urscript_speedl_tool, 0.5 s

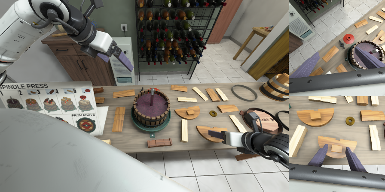R 373 515 186, 4 88 47, 100 0 -9, 63. L -117 251 401, 28 84 47, 86 0 -50, 128. Base. Camera 566, 0 76 64, 100 0 0

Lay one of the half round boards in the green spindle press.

speedl(in_tool([-0.008, 0.002, 0.031, 0.00, 0.00, 0.00]), a=5) # right
rq_move(129) # right
speedl(in_tool([0.000, 0.000, 0.000, 0.00, 0.00, 0.00]), a=5) # left
rq_move(0) # left
set_base([0.000, 0.000, 0.000])
